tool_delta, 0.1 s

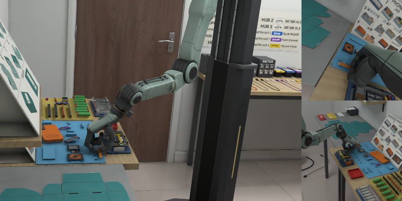R -141 699 1548, 7 99 -11, -99 6 -11, 0, tips 22 44 129, 25 67 130, 8 52 85, -13 49 76. Camera 705, 3 29 96, 100 -9 0

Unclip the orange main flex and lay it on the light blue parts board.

R498500507499500500501t500501500i500499500m500500500r500500500
